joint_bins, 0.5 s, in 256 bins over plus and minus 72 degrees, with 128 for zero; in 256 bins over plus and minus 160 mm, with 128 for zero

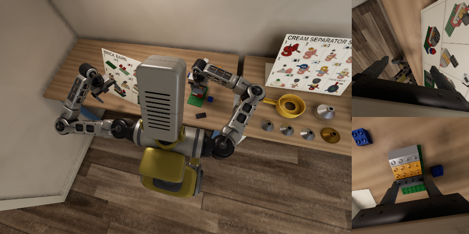R joints 89 26 -83 100 -90 97 82, 426 -67 68, 0 -1 -100, -15 -99 1, 63. L joints 111 101 -83 123 -78 115 -99, 255 430 152, 0 0 -100, 83 -55 0, 110. Torso joints 251. Base. Camera -112 -133 907, 36 18 -92, 22 -97 -10

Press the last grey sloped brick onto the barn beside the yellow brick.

125 128 126 128 125 125 128 122 128 128 128 128 128 128 128 255 128 128 128 128
